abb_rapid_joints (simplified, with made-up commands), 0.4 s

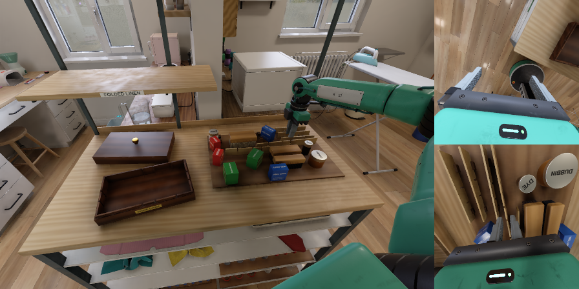R joints 113 67 -123 79 -78 80 112, 601 -572 89, 0 1 -100, -97 23 0, 17. L joints 138 68 -123 104 109 -98 32, 513 438 268, 0 0 -100, 0 -100 0, 110. Torso joints 623. Base. Head -23 39. Camera 134 -33 545, 71 -30 -63, -38 -92 0
T_ROB_R: MoveAbsJ [112.6,66.9,-122.9,79.2,-78.3,79.7,112.2], v10, fine, tool0;
T_ROB_R: g_MoveTo 17.0;
T_ROB_L: MoveAbsJ [138.3,68.0,-123.4,103.6,108.9,-98.0,31.8], v10, fine, tool0;
T_ROB_L: g_MoveTo 110.0;
Set_torso [623.5];
Set_base [0.0,0.0,0.0];
Set_head [-22.6,39.1];

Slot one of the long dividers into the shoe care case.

T_ROB_R: MoveAbsJ [108.3,66.3,-123.4,78.4,-79.6,75.2,112.7], v150, fine, tool0;
